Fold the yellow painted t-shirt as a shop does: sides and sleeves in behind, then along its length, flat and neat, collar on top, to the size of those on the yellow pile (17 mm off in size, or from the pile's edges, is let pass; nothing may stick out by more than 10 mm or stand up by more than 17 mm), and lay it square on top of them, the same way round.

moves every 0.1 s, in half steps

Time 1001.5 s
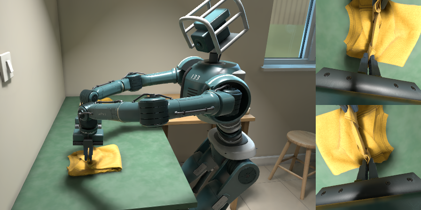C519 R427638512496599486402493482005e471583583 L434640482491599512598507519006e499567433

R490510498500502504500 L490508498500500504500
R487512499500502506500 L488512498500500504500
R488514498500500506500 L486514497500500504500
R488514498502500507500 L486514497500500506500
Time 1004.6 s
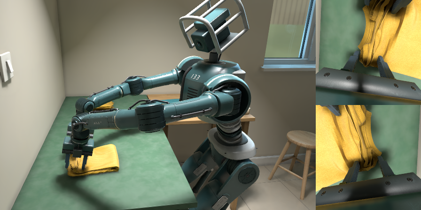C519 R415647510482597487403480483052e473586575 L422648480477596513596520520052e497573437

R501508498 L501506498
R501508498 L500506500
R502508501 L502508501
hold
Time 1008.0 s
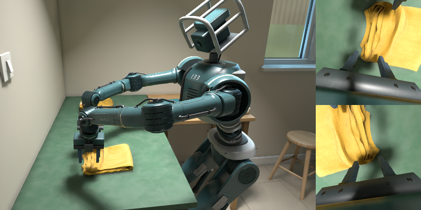C519 R429640515497600492402496482055e471584584 L435641481491597522598505519056e502569429

R490494509508500484500 L497494490508502484500
R493496508507500488500 L498496495507502488500
L499498497505502493500
R499500502501500498500
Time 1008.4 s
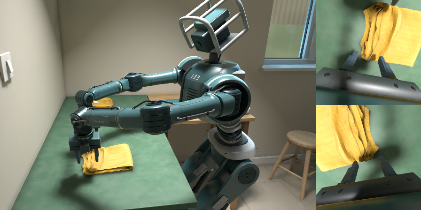C519 R428639516505600496402504482058e472582578 L435640480499597526598496518058e500571431

hold
hold
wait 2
R500504500501500498500 L500504500497500497500
R500508500500500496500 L500506500496500494500e489494513
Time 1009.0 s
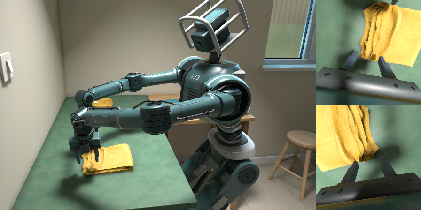C519 R428640516505600496402504482058e472583577 L435641480500597525598496518058e500571431

R502512501498500493500 L499510502494500493500
R502514501498500493500 L497512503492500493500
R501516498498500493500 L499516502490502492500
R501516498497500492500 L499516502492502493500
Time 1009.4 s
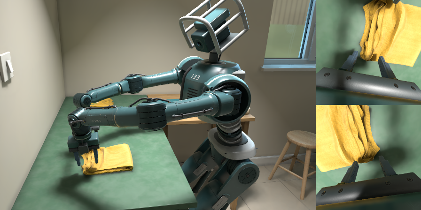C519 R428642516510599495402509482058e473584575 L435643480505598520598491518058e497571436

R503518499498500495500 L500518500494500493500
R502518501499500497500 L502518501496500494500
R500518500499500497500 L499518502495502496500
R498518499499500497500 L499520502
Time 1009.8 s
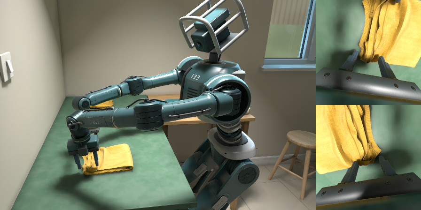C519 R428646516514599493402512482058e473586573 L435647481510598516598488517058e495573440

R500520500 L500522500496500499500
R500520500 L500520500
R500518500 L499516502
R500514500498500499500 L500514500
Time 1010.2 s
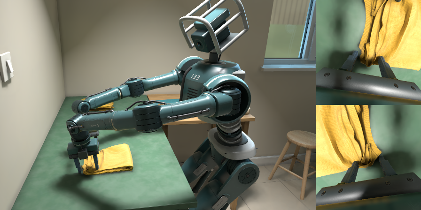C519 R428650516514599493403513482058e474588572 L435651481510598514598487518058e494576442

hold
hold
hold
hold
R501510498501500498500
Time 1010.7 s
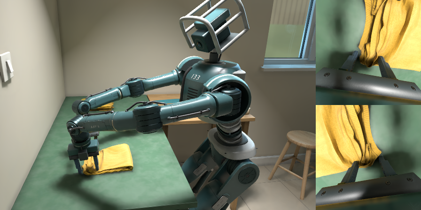C519 R428650516514599492403513481058e474588572 L435652481510598514598487518058e494576442

L498502499
hold
L498504499
hold
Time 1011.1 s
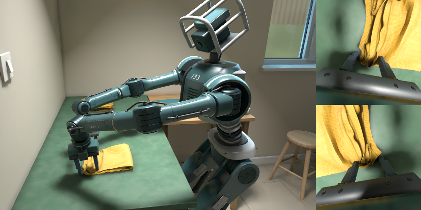C519 R428650516514599493403513482058e474588571 L435652481510598514598487518058e494576442

hold
hold
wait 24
R502510501499498497497 L500502500499500497497
hold
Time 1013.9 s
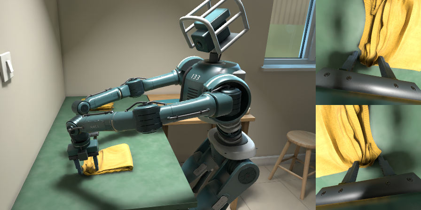C519 R427650516514599493403513481055e474588571 L435652481511598514597486518055e494576442

R504508500501500498496 L500502500500500500494
R506508500 L502502501
R506508500501500498493 L502500501500500500494
R506506500
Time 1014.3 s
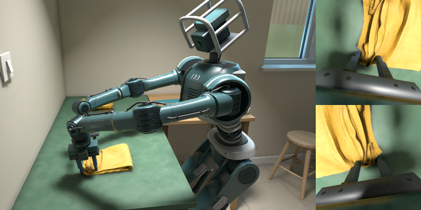C519 R428650516515599493403513481046e474588572 L436652481511598514597486518046e494576442

hold
L500502500
R502506501498500499497 L500502500500500500497
R502506501498500499496
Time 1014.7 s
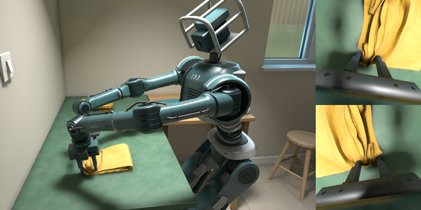C519 R429650516515599492403513481042e474588572 L436652481511598514597486518043e494576442

R502506501500500500500 L500502500
hold
hold
R500506500500500500497 L500500500499500502497
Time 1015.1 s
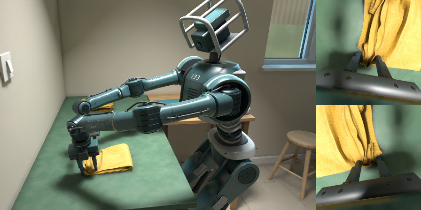C519 R429650516515599493403514481039e474588573 L436652481511598514597486518040e494576442

R502504501500500500496
L500502500
R500506500500500500503 L500502500
hold
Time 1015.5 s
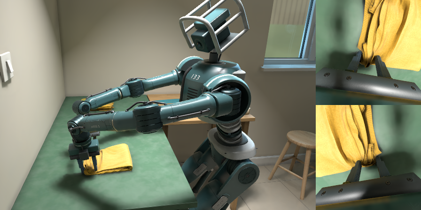C519 R429650516515598492403514481041e474588573 L436652481511598514598487518040e494576441

hold
R502504501500500500494 L500502500500500500496
hold
L502502501500500500496
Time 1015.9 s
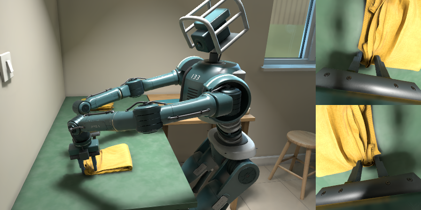C519 R429650516516598492403514481036e474588573 L436652481511598514598487518036e494576441

hold
hold
R500504500501500503497 L500500500500500500496
hold
